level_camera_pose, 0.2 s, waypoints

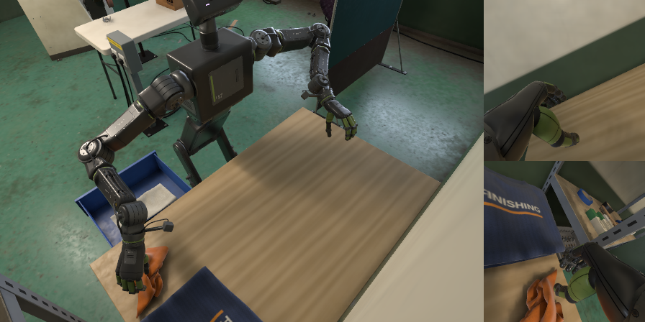R -340 908 321, -4 100 -5, -6 -5 -100, 32, tips 15 24 124, 21 71 125, 4 71 125, -13 71 122, -28 73 110. L 342 838 842, 8 86 -50, -62 44 66, 70, tips 15 -4 125, 21 -89 125, 4 -89 125, -12 -90 122, -27 -90 109. Base. Camera 1849, -3 76 65, 100 5 0
R415727330496600495494495400032t500500500i500500500m500500500r500500500l500500500 L586709461508586450438544566070t500500500i500500500m500500500r500500500l500500500 B500500500

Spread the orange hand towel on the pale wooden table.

R407732323494600498487497401033t500499500m500501500 L586709461507586450438543566070t500500499l500498500
